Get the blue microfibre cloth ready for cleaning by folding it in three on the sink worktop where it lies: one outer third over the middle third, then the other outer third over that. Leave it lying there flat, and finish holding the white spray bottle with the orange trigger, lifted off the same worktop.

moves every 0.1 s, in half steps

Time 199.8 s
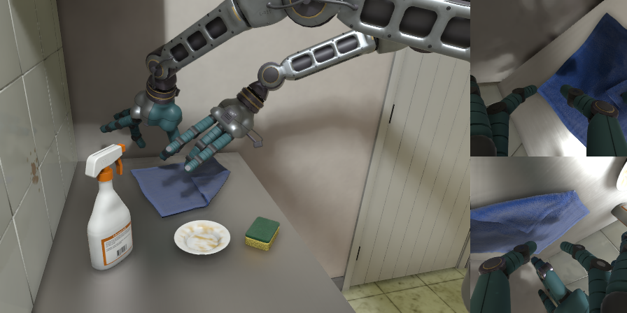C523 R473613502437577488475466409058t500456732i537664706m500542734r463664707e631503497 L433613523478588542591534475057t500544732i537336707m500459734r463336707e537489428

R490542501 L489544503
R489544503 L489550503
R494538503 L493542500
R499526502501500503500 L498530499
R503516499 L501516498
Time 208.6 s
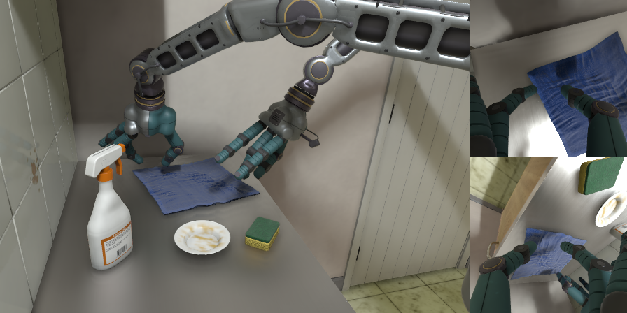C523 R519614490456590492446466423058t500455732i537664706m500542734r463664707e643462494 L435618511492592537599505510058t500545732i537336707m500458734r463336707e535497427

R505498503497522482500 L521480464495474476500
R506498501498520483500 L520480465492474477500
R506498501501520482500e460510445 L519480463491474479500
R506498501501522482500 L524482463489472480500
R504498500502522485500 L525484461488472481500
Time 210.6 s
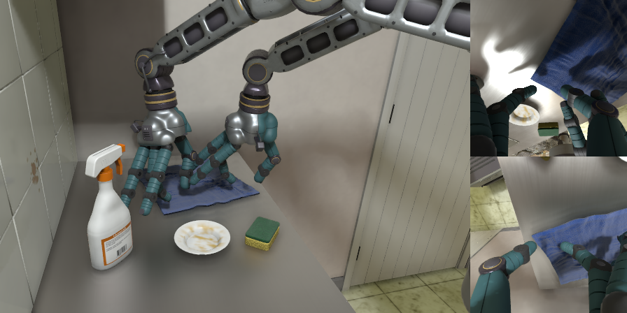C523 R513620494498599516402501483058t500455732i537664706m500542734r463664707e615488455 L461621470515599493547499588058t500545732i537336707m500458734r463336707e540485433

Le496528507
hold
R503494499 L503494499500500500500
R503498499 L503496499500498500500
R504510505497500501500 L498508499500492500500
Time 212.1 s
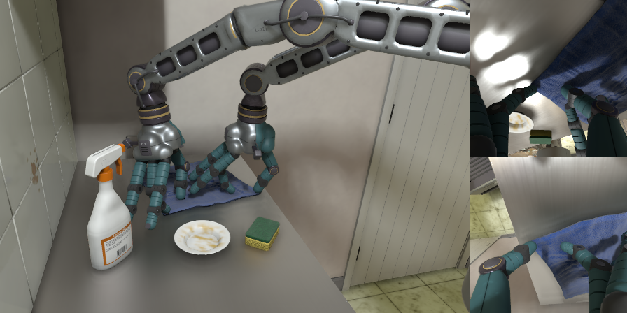C523 R513630496499600509401500485058t500455732i537664706m500542734r463664707e615500461 L458630470518598494535500594058t500545732i537336707m500459734r463336707e537500433

Lm500499501
Rt500503500m500498501 Lt500497500m500502501
R503504499t500509500m500492500 L504504500t500492500m500507500
R499504497t500512500m500488500 L505504503t500488500m500512500
R499504497t500512500m500488500 L506504506t500488500m500512500
R499504497t500512500m500488500 L507504504t500488500m500511500
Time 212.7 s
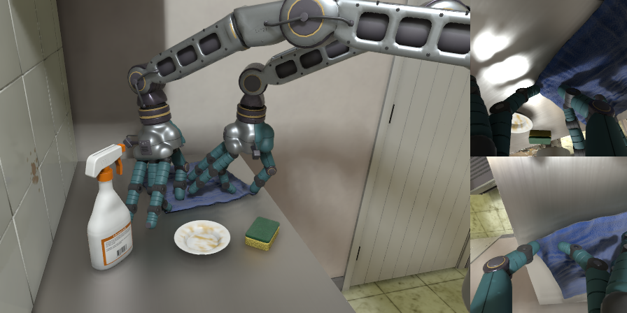C523 R512630496499600509401500485043t500464732i537664706m500535735r463664707e615502461 L458630471518598494535500594042t500537732i537336707m500467734r463336707e537501434

R501506498t500512500m500500499 L508504502t500488500m500511500
R503506499t500512500 L506504501t500501500m500511500
R503506499t500501499i500499501m500494498 L506504501t500499500m500506500
R499504497t500503498i500493506m500485497r500494505 L506504501t500494498i500502501m500506497r500502501
R498504496t500507496i500490508m500478494r500490508 L507504504t500488497i500507506m500512495r500507506
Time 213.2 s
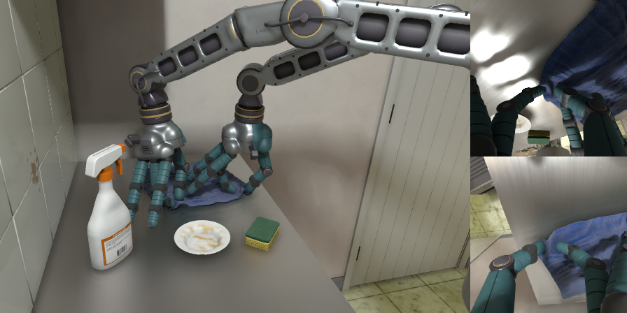C523 R511630496499600509401500485023t500476731i537662708m500527733r463663708e614505461 L459630473518598494535499594018t500528731i537337708m500481733r463337708e538501434

R499504497t500510496i500490508m500479493r500490508 L507504504t500485496i500510508m500517493r500510508
R500502500t500509497i500490508m500486495r500490508 L506502501t500488496i500510508r500510508
R498498499t500507498i500490507m500491497r500490507 L506500501t500490497i500510508m500510496r500510508
R499498497t500507498i500489507r500489507 L506500501i500510507m500511496r500510507
R498498496i500489507m500490497r500489507 L508500502i500511507r500511507
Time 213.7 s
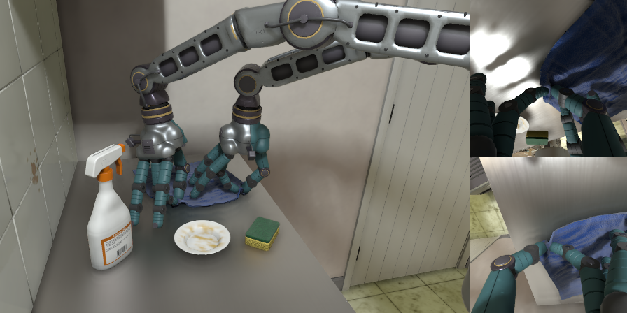C523 R509631495499600509401500485003t500482729i537645721m500513730r463645721e614509461 L459631474518598494535500594003t500519729i537352719m500489730r463352719e538501435

R500500496t500508498i500489507r500489507 L507500504t500491497i500511507r500511507
R499500497i500489506r500489506 L509500505t500491497i500511506r500511506
R499500497t500509497i500489506m500489496r500489506 L509500505i500511506r500511506
R499500497i500492504r500492504 L509500505i500509505m500512495r500509505
R502500497t500509497i500493503r500493503 L508500507t500491497i500508504r500508504
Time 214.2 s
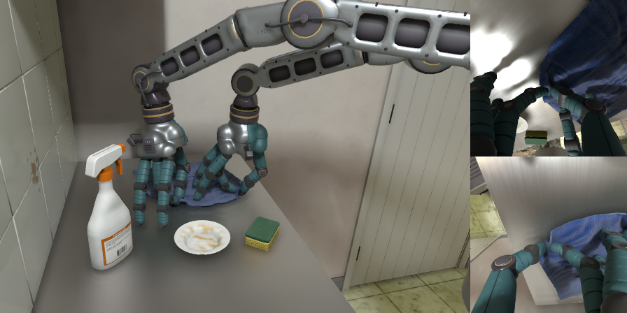C523 R508631495499600509401500485003t500482729i537630730m500513730r463629730e614514460 L460631475518598494535500594002t500519730i537369729m500488731r463369729e538501436

R502500497i500495502r500495502 L508500507i500506503m500513495r500506503
Rm500488496
Ri500498501 Li500504501r500503501
Rt500509497 Lt500490496
Rt500510496m500487495
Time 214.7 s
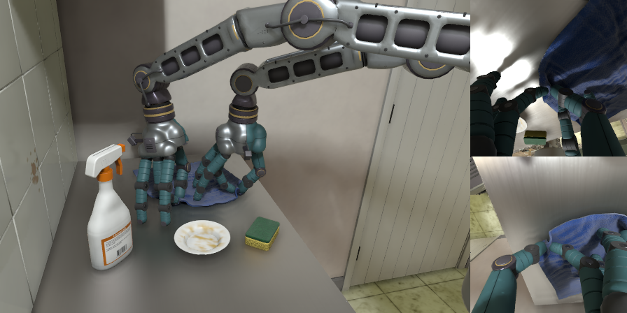C523 R507631495498600509401500485003t500482730i537625732m500513731r463625732e614516460 L460631476518598493535500594002t500519730i537375731m500488731r463376732e539502436

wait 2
Rt500508497m500490496 Lt500492497m500510496
R508498498t500507498m500492498 L507498500t500494498m500508497
R508492498t500506498m500494498 L506492501m500507498
R508486498m500494498 L506486501t500495499m500506499
R510476499t500506498m500494498 L504476500
R511470497t500505499m500495499 L505470499
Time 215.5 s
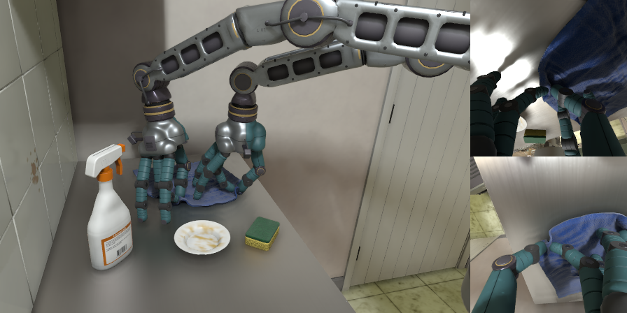C523 R506630495499600509401500485003t500482730i537625732m500514731r463625732e614514460 L460630476518598493535500594003t500519731i537376732m500488732r463376732e539500436

R511466497 L504466498
R510470499 L505472499
R509478501t500506498 L504480498
R507486500 L503486499
R508492498
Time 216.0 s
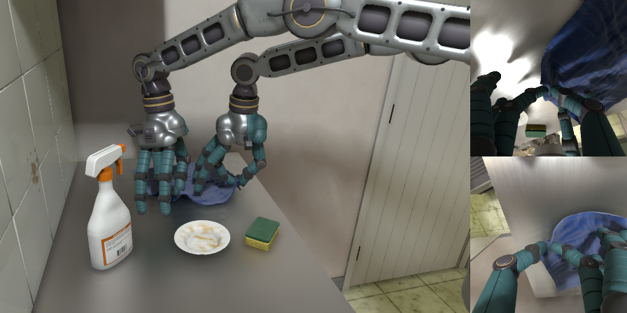C523 R506624496498600509401500485003t500482731i537625732m500514732r463625732e614509460 L460624476518598493535500594003t500519731i537376732m500488732r463376732e539496436

Lm500505498
hold
L505494499
hold
hold
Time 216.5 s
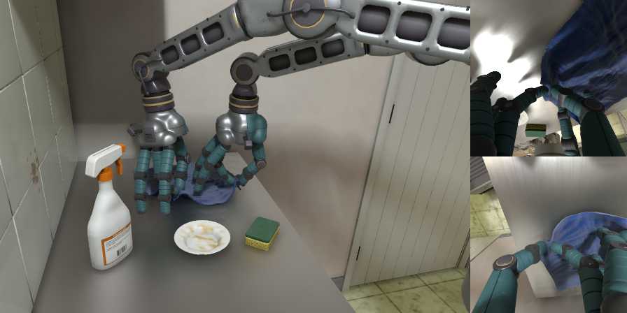C523 R507624496499600509401500485003t500482731i537625732m500514732r463625732e614509460 L460623477518598493535500594003t500519731i537376732m500488732r463376732e539497436

hold
L505494499
hold
hold
hold
R514494492 L509496489
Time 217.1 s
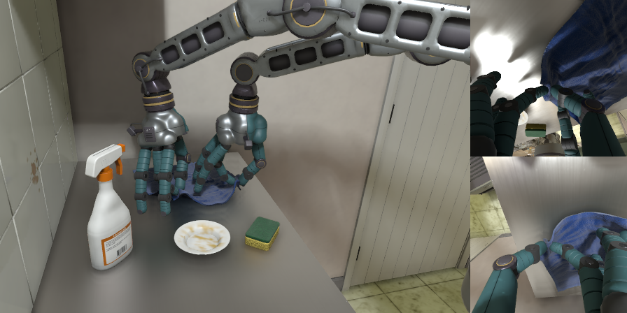C523 R507624495499600509401500485003t500482731i537625732m500514732r463625732e614509460 L460623477518598493535500594003t500519731i537376732m500488732r463376732e539496436

R522494482 L515496478
R530494471 L520494465
R535494463 L525492457
R537494459 L525492452
R536494461498500499500 L523494456
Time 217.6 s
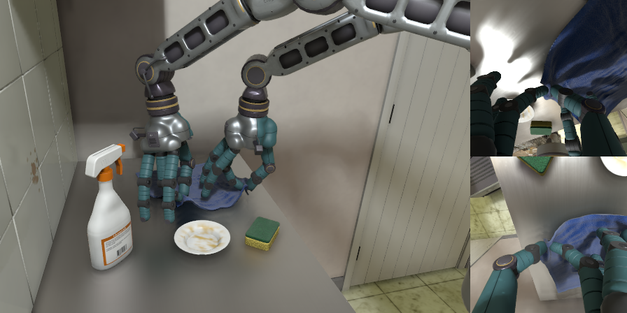C523 R514624488498600509401499485003t500482731i537625732m500514732r463625732e615491457 L465623467518598494535500594003t500519731i537376732m500488732r463376732e540484432

R530494469 L518496464
R522496478 L515496474
R513496489 L509496484
hold
hold
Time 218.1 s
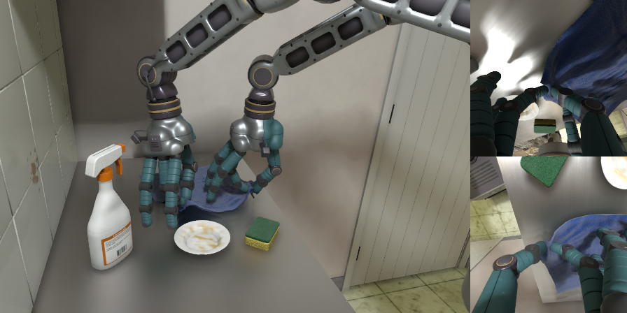C523 R517623484498600509401500485003t500482731i537625732m500514732r463625732e616484455 L467623462518598494535500594003t500519731i537376732m500488732r463376732e541479430

L503494499
R505496499
hold
R504490500 L503490499
R506482506501500503500 L500482500502498504500
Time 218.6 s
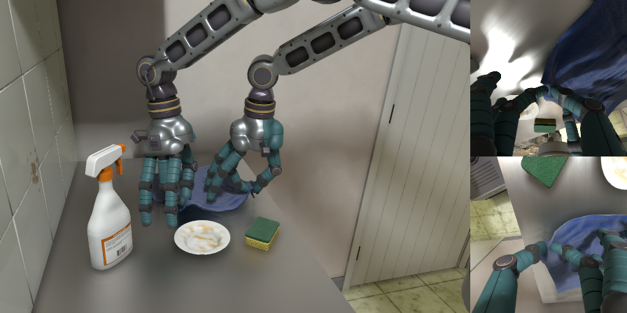C523 R517623484499600508401500485003t500482731i537625732m500514732r463625732e616484455 L466623462518598493535500594003t500519731i537376732m500488732r463376732e541479430

R505472515499500506500 L497472505505496507500
R504464525499498509500e511476513 L493462512507496511500
R501464535498498511500 L488464521509496512500
R493474540498498508500 L482472527510494510500
R486486545498498508500 L480486530508494509500
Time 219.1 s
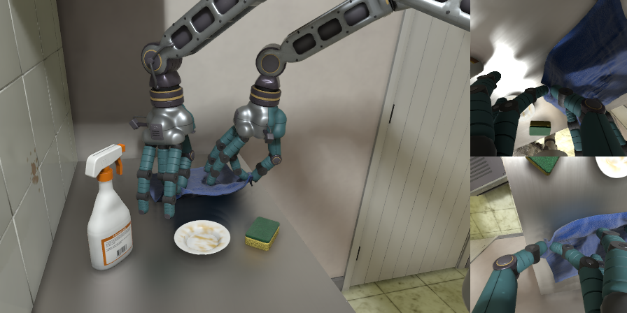C523 R516616492491599507402492483003t500483731i537625732m500514732r463625732e620476460 L462616467509600501531496595003t500519731i537376732m500488732r463376732e543470428

R481496545499500509500 L478494534508496509500
R484502544499500509500 L483502534507496511500
R485506542499498509500 L482506531509496512500
R487514539499498509500 L485512530509496512500
R488522537499500509500 L487520527508496509500
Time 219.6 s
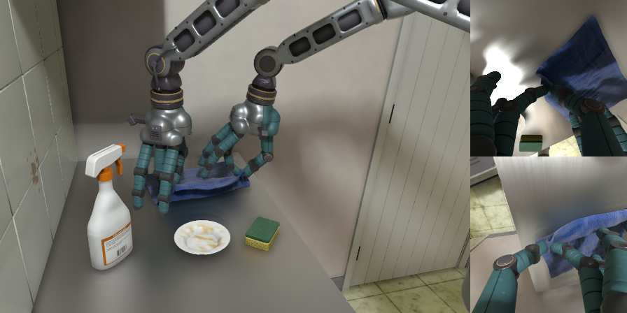C523 R510619503484599506403486483003t500483731i537625732m500515733r463625732e621482468 L456619476501600508528492596003t500519731i537376732m500488732r463376732e543471429

R487526534499500509500 L487526527508496509500
R488526537501498510500 L485526526507496511500
R489522531500498512500t500502499i500503498m500497499r500503498 L489520524509496512500t500497499i500496499m500502499r500496498
R494512527t500490500i500519490m500509500r500519490 L493510519507496511500t500508500i500483491m500489501r500481490
R497502517500500507500t500478501i500523487m500522502r500531481 L494500510507496508500t500521501i500467480m500476502r500472484
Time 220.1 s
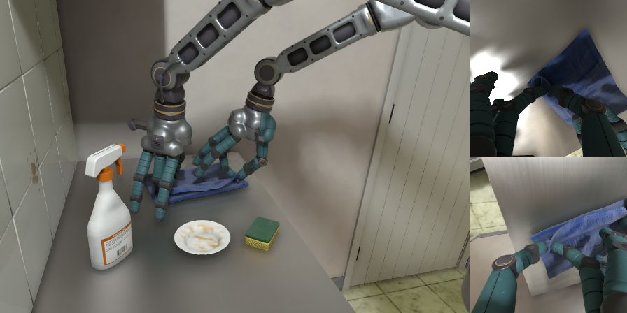C523 R506625511478597505404479482012t500478731i537636726m500519733r463636726e621489474 L452625483492599514526489596012t500523731i537365727m500482733r463364727e543474430

R501498510t500474501i500528482m500525502r500527483 L494496506t500524501m500473502r500477486
R505496507i500523483r500519486 L496496500i500481486r500479485
R507496504r500512491 L497496498i500490491r500485488
R508496507i500508494 L497496498
R507496504t500499500 L497494498i500496497
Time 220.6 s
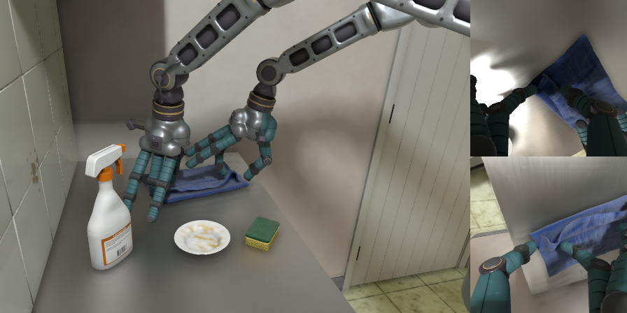C523 R507625513476597505404478482057t500456732i537663707m500541735r463664707e622488476 L451625483491599515525488596057t500544732i537338707m500459734r463338708e542474430

R505496507 L495494501
R504496509 L494494503r500497497
R502496513 L492496507
R498494515 L491496511
R497490517 L492492514
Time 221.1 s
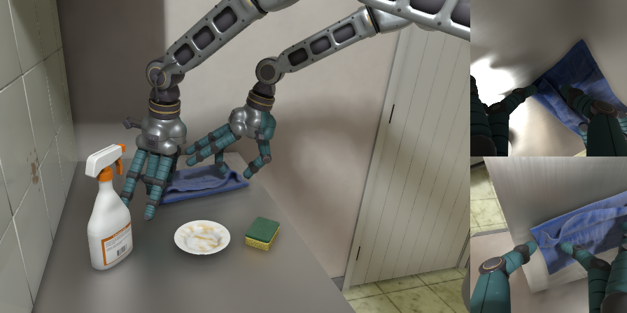C523 R506625516477597505404478482057t500456732i537664707m500541735r463664707e622490477 L448625485492599515525488596057t500544732i537336706m500459734r463338709e542477431

R496488519 L491488516
R494482518 L490480517
R493476517 L490474517
R491466516 L493468517
R494460515 L494460515
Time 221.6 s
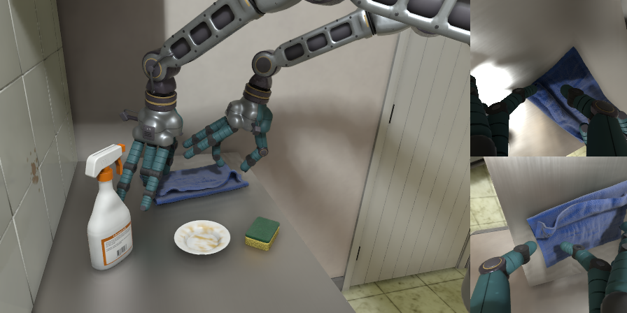C523 R503620521477597505404478482057t500456732i537664707m500542735r463664707e622494479 L445620490491599515525488596057t500544732i537336706m500459734r463339709e542480433

R495462513502494504500 L493460517502506501500
R496476514506486506500 L487470523506518501500
R496488519512474507500 L480482530512532503500
R491492523518464508500 L474486538518546506500
R489490526522456510500 L472480541520554509500
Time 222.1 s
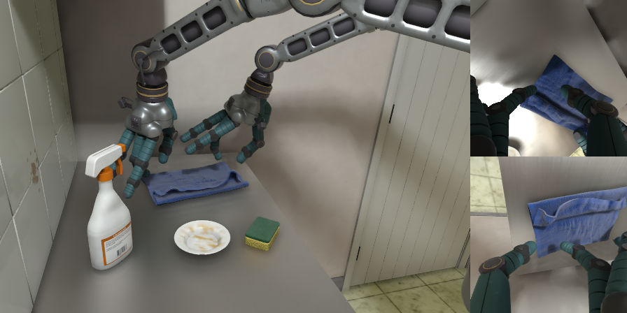C523 R501616526470595509412476459058t500456732i537664707m500542735r463664707e624490481 L439615498494597525550482585057t500544732i537336706m500459734r463339709e539485430

R490490525525454510500 L480480539521556512500
R492492526526454508500 L487482534521556516500
R490496522526454508500 L495490529520556521500
R489502526525452505500 L497500529517554523500
R487510530526452503500 L504510530514552524500
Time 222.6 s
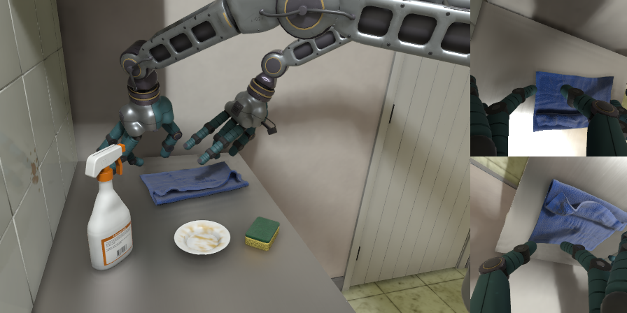C523 R497616533460591514440486421058t500456732i537664707m500542735r463664707e627488486 L436613507496591540587484546057t500544732i537336707m500459734r463339709e534494423

R485512533524456502500 L507520532511548525500
R488518532521464500500 L509526528509540524500
R488512528515472502500 L509528524504530521500
R493510524511480502500 L508524518503522515500
R496506514508488502500 L508514514501514510500
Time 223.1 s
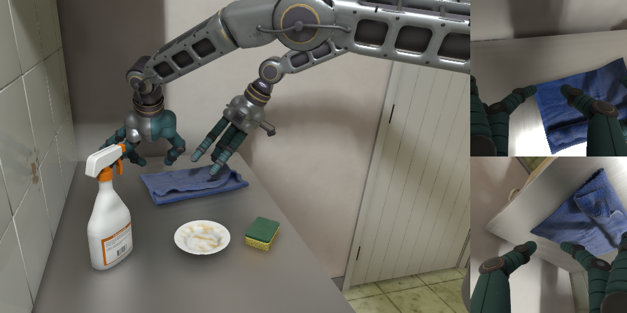C523 R493620540457589515465499406058t500456732i537664707m500542735r463664707e628498491 L437620514494589546599498517057t500544732i537336707m500459734r463339709e533498422

R501502505 L505504503
hold
hold
hold
hold
hold
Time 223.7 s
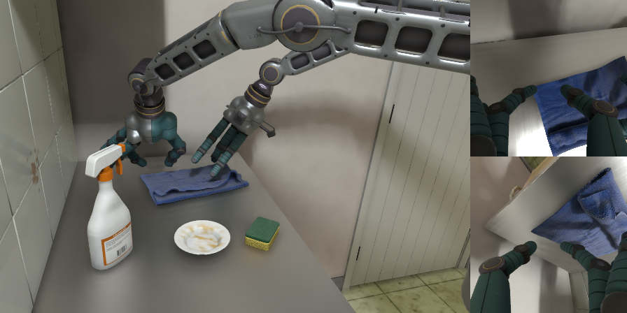C523 R492621541456588516466500406058t500456732i537664707m500542735r463664707e628499491 L437621515493588546599500515057t500544732i537336707m500459734r463339709e533499422

L503496499
hold
hold
hold
R510484487500496500500 L513484485
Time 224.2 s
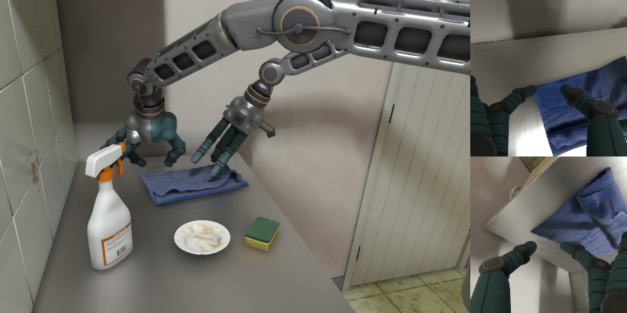C523 R492621541456588516466500406058t500456732i537664707m500542735r463664707e628499491 L437621515493589546599500515057t500544732i537336707m500459734r463339709e533499422

R514474471500494500500 L525474468
R522464450500490500500 L538464446502502501500
R530466432500488500500 L551466428
R533474422500486500500 L558476416
R533484415498484499500 L563484414
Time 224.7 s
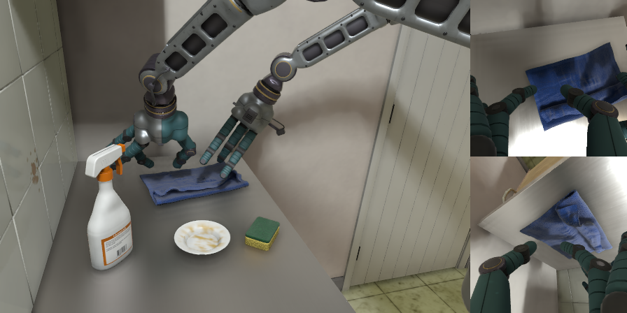C523 R498615526453588512476500403058t500456732i537664707m500542735r463664707e631482490 L448615499491588547599502515057t500544732i537336707m500459734r463339709e533477408

R534496418499486497500 L562496413e499460433
R532506421499490497500 L557506417499504495500
R531520426498494499500 L550520425
R529530438 L543532437
R521536459 L530536460
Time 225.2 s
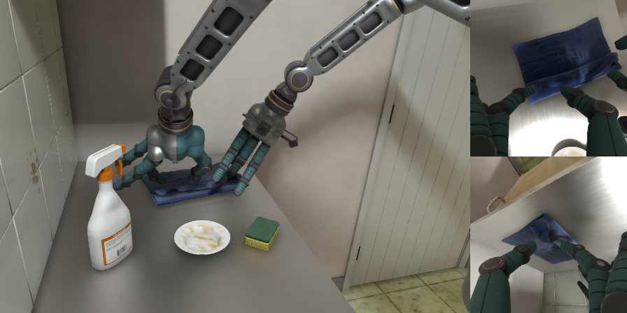C523 R505618509453588509482500402058t500456732i537664707m500542735r463664707e632471484 L459619481492588547599501514057t500544732i537336707m500459734r463339709e535467391

R512534479 L516536479
R505526496 L504526498
R498516511 L498518508
R490506525 L489504524
R482500538 L482500538
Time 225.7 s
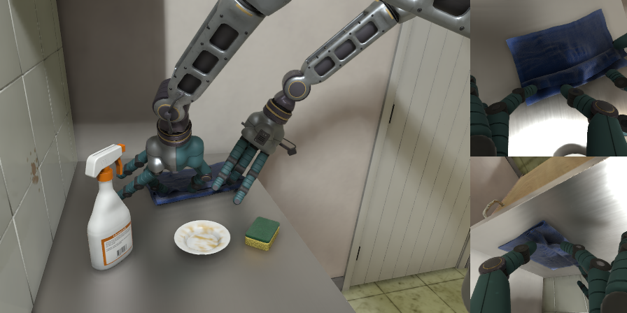C523 R504625509454588509482500402058t500456732i537664707m500542735r463664707e630476485 L459626482495588547599499513057t500544732i537336707m500459734r463339709e532472391

R475496552e496558528 L472494553
R470496561 L469496558
R468494560 L467496562
R471496559 L467496557
R472494553 L471492555
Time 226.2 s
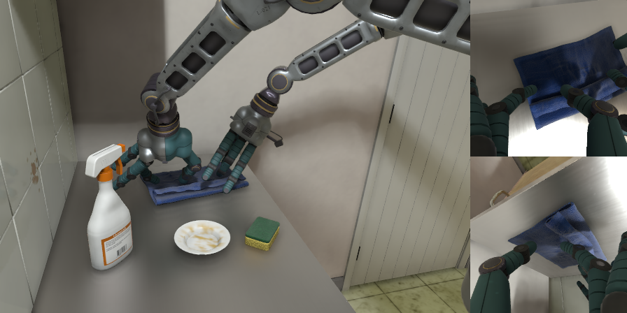C523 R495626525455589508482499402058t500456732i537664707m500542735r463664707e630490492 L450626497496589546599498513057t500544732i537336707m500459734r463339709e531482404

R475490548501502503500 L474488550
R483484546501510503500 L471484543
R491480543502520504500 L463476544
R495476545503528502500 L455474546
R495478545502532501500 L453476549
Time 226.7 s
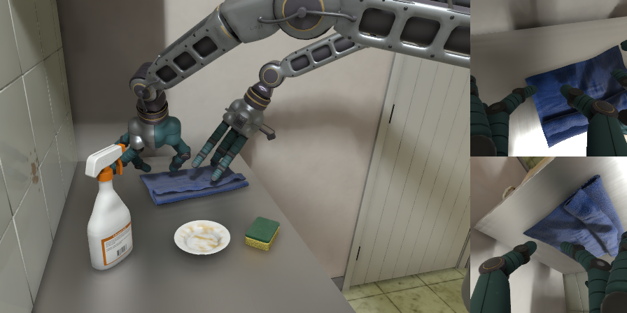C523 R491622537456588514468499405058t500456732i537664707m500542735r463664707e628499491 L441622509496589546599498513057t500544732i537336707m500459734r463339709e532493416

R496484539502530501500 L461486540
R498490527502522501500 L471492530
R501494510504512500500 L488494514
hold
R506494497
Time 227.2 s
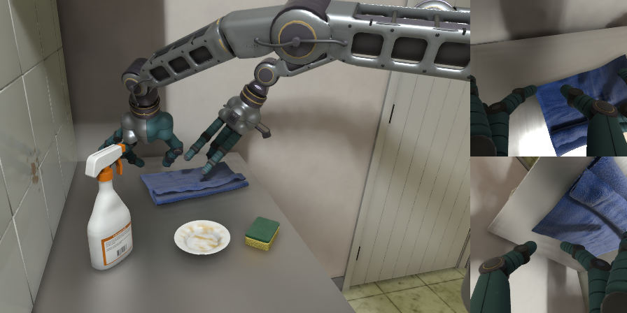C523 R490621543458588521455500411058t500456732i537664707m500542735r463664707e625502487 L435621515495589546599499513057t500544732i537336707m500459734r463339709e533505423

R505494499
L505496499
hold
L507496492
L512492479
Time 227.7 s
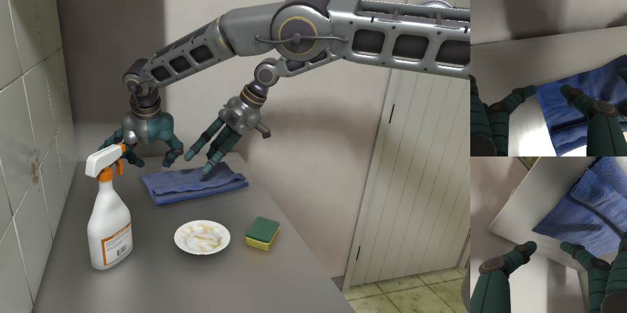C523 R490621543458588521456500410058t500456732i537664707m500542735r463664707e625502486 L435621514494588546599500513057t500544732i537336707m500459734r463339709e532503422

L516490461
L520488442
L525492429
L527492421
L528496415
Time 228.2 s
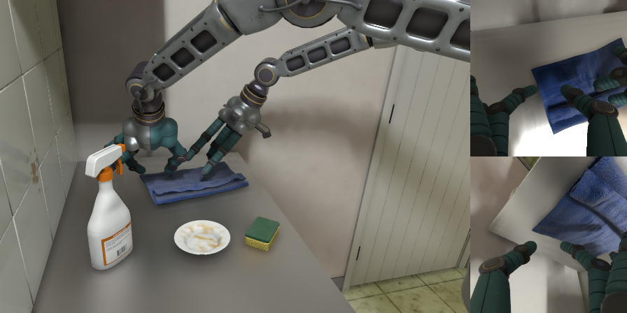C523 R490621543458588521456500410058t500456732i537664707m500542735r463664707e625502486 L440620498493588547599501514057t500544732i537336707m500459734r463339709e531487409

L528496412
L528500419
L525504429
L522510446
L518516462
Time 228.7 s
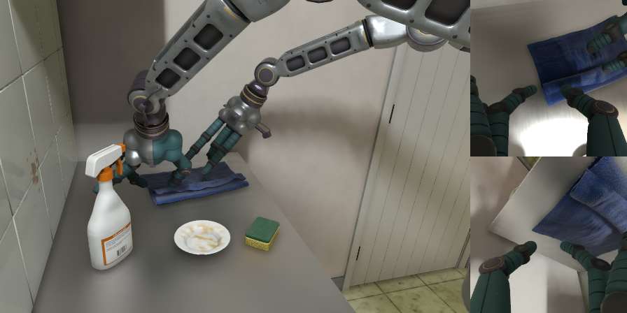C523 R490621543458588521456500410058t500456732i537664707m500542735r463664707e625503487 L445622481493588547599501514057t500544732i537336707m500459734r463339709e531478395

L511518476
L509520484
R505494499 L506514494
L504508498
L501506503
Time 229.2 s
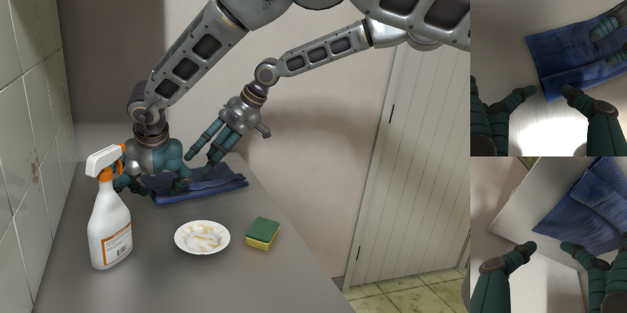C523 R490621543458588521456500410058t500456732i537664707m500542735r463664707e625502487 L446627477494588547599500513057t500544732i537336707m500459734r463339709e530480393

L499504506
L496502514
L491498520
L489496526
L487496530
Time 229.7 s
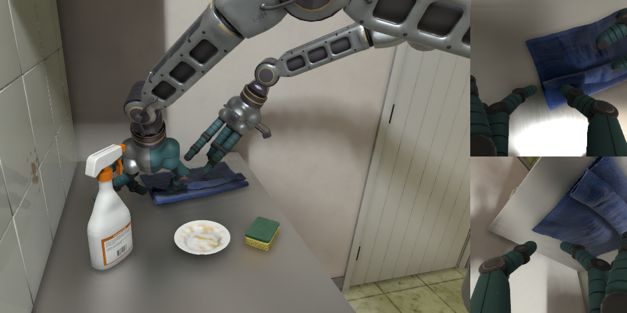C523 R490621543458588521456500410058t500456732i537664707m500542735r463664707e625502487 L444629481495588546599499513057t500544732i537336707m500459734r463339709e529484397

L488496532
L486494536
L487496534
L487496530
L492496526
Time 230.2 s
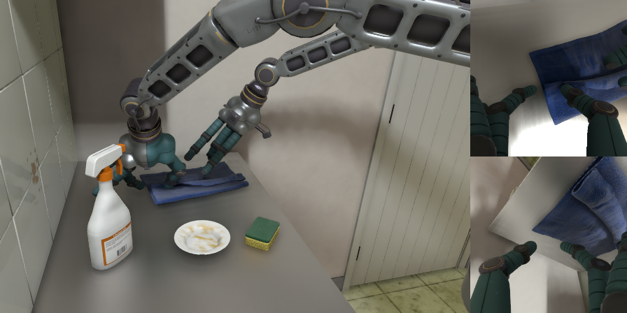C523 R490621543458588521456500410058t500456732i537664707m500542735r463664707e625502487 L440629491495589546599499513057t500544732i537336707m500459734r463339709e529491404

L496494519
L499494509
L502494504
hold
R504496498
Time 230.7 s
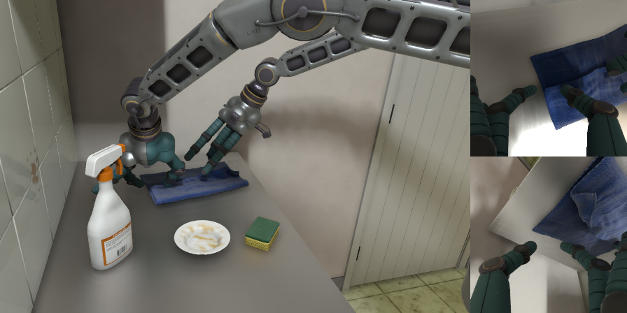C523 R490621543458588521456500410058t500456732i537664707m500542735r463664707e625502487 L439629493494588546599499513057t500544732i537336707m500459734r463339709e529492406

hold
hold
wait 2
L502486501
L502476504
L501466514500496500500
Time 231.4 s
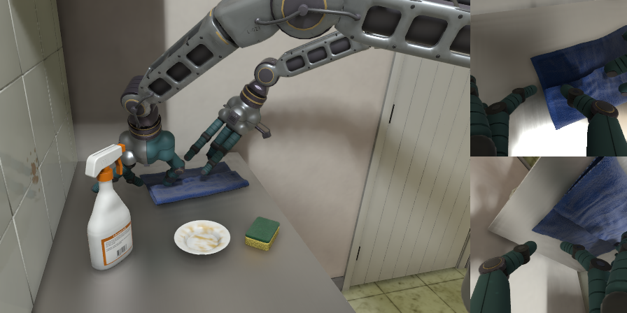C523 R490621543458588521456500410058t500456732i537664707m500542735r463664707e625502487 L439627493494588547599500513057t500544732i537336707m500459734r463339709e529491406

L499464525500492500500
L496466544499490502500
L493474556499488502500
R505496499 L494482566500486500500
L495488564499484502500
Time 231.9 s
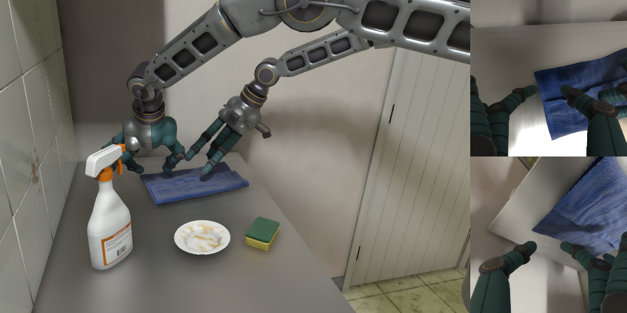C523 R490621543458588521456500410058t500456732i537664707m500542735r463664707e625502486 L437621505490588546597499523057t500544732i537336707m500459734r463339709e532490415

L496492555501486503500
L497496545501490503500
L497498529501494503500
R505494496 L502498517501496503500
hold
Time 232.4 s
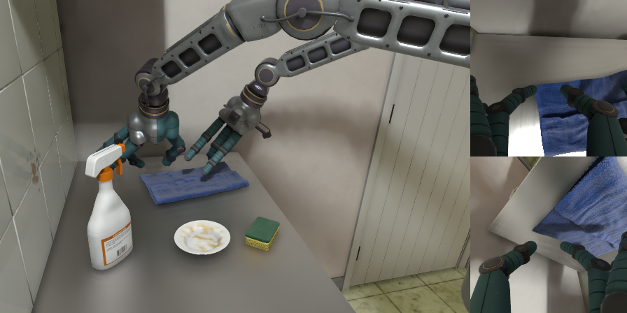C523 R490621543458588521456500410058t500456732i537664707m500542735r463664707e625502487 L435621515486589544595499531057t500544732i537336707m500459734r463339709e534494424

hold
hold
hold
R503496499 L503496499
hold
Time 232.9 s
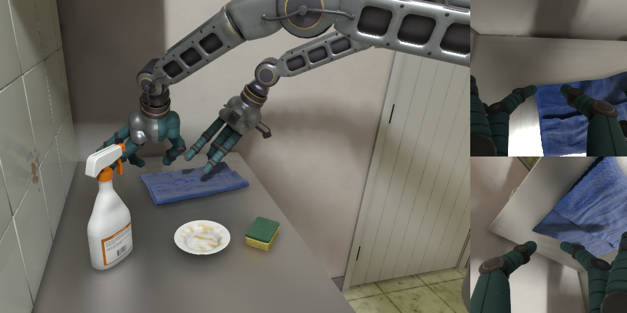C523 R490621543458588521456500410058t500456732i537664707m500542735r463664707e625502487 L435621516485588545595500531057t500544732i537336707m500459734r463339709e534493424

R505502499 L503502499
R506514497 L503512499
R506528497 L505526499
R504534498 L505534499
R505532499 L504532500
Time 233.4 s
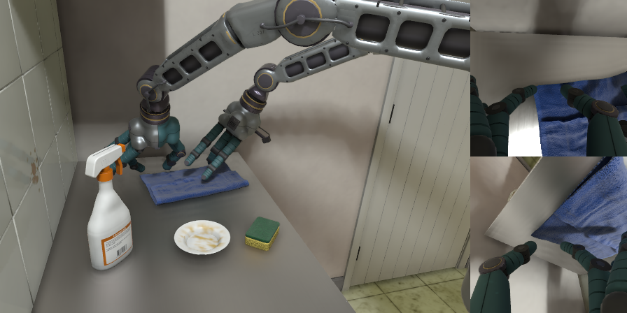C523 R490627543458588521456500410058t500456732i537664707m500542735r463664707e624507486 L435627516486588544595500531057t500544732i537336707m500459734r463339709e534498425

R505524499499502502500 L503524499
R506518497 L505514499
R505508499 L506510497500498500500
R506506497 L505506499
hold
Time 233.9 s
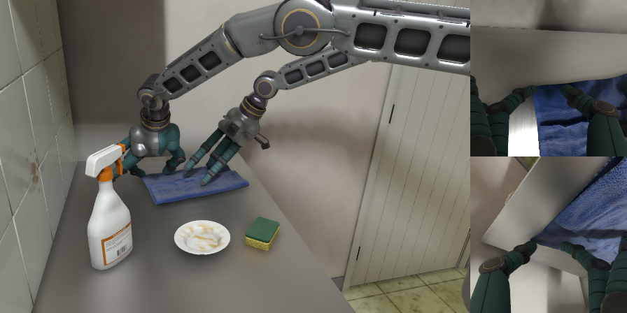C523 R490631543458588521455500411057t500456732i537664707m500542735r463664707e624511486 L435631516485588545595499532057t500544732i537336707m500459734r463339709e534501425

hold
R505506496t500505500m500494500 L505504499t500495500m500505500r500497497
R504506493t500511500m500489500 L509504501t500489500m500510500
R503506490t500512500m500488500 L511504502t500489500m500511500
R504506489t500512500m500488500 L509504501t500488500m500511500
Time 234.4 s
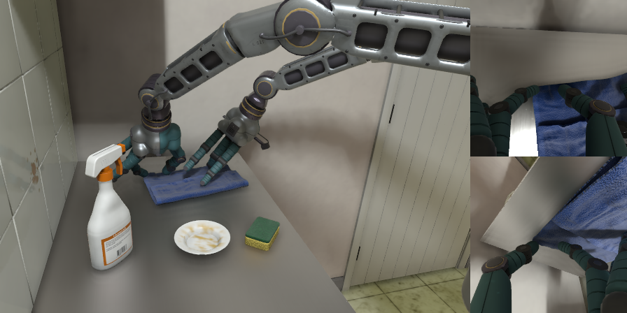C523 R490631543458588522455500411046t500461732i537664707m500535735r463664707e624512485 L436631516486588545595499532046t500539732i537336707m500465734r463339710e534501425

R504506489t500512500m500487500 L508506498t500488500m500511500
R503506490t500512500m500487500 L508506498t500488500m500511501
R503506490t500512500m500487499 L508506498t500500499m500511501
R505506491t500501499m500496498 L506506497t500496499m500503499
R505508491t500506498i500497502m500488496r500498502 L506506497t500489497i500505504m500510496r500501500
